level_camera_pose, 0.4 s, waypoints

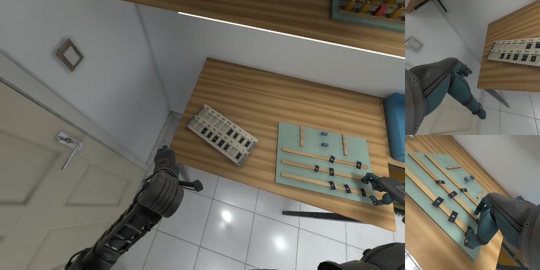R 667 702 63, 0 100 1, -3 -1 100, 26, tips 16 18 107, 16 75 108, 7 43 74, -10 40 66. L -101 577 129, 0 100 0, 27 0 -96, 96, tips 15 12 123, 21 -106 124, 4 -106 125, -13 -107 122. Base. Head -15 66. Camera 756, 0 92 40, 100 0 0
R667676266500600501497499600026t500500500i500500500m500500500r500500500 L475644282500600500527500404096t500500500i500500500m500500500r500500500 B500500500 E500500

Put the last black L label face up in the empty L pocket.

R670680264500600501505499600026t500500501r500501500 B500500501
